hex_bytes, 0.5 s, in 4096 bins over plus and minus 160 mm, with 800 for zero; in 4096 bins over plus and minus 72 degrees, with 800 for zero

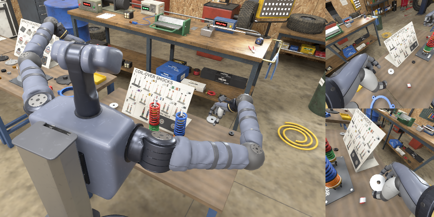R 301 741 921, -33 94 -6, -18 0 98, 34, tips 15 13 124, 15 79 125, 6 45 62, -10 43 56, -22 42 51. L -434 565 1223, 23 92 -32, -80 -1 -60, 28, tips 15 -17 124, 15 -77 125, 6 -43 74, -10 -40 66, -21 -39 59. Base. Camera 1687, 3 60 80, 100 -5 0

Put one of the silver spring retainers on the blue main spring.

CF376D4F3800800800CD9800800800800800800800800800800800800800800800800800800800800800B3B800800800800800800800800800800800800800800800800800800
